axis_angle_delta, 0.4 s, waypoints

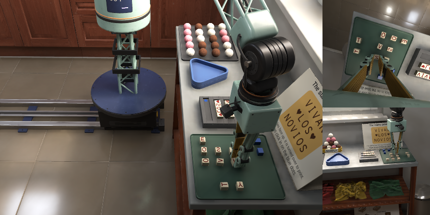R 1019 426 36, 0 0 -100, -99 -14 0, 19. Base. Camera 1583 189 751, -73 1 -68, 0 100 1

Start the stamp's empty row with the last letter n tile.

position: -0.4 -0.1 2.5; rotation: -0.83 0.55 -0.03 0.5; gripper: 1.0
base: 0.0 0.0 0.0
